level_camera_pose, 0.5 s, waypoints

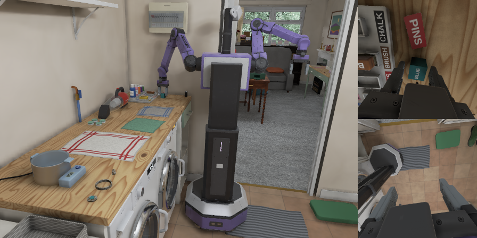R 849 299 1876, 0 100 0, 99 0 -11, 94. L -131 563 2254, 0 100 0, 94 1 -35, 54. Base. Camera 1509, 0 33 94, 100 -1 0
R712575719500600500599500489094 L467641813500600500594501465054 B500500500

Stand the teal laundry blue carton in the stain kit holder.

L467641814500600500594501465049
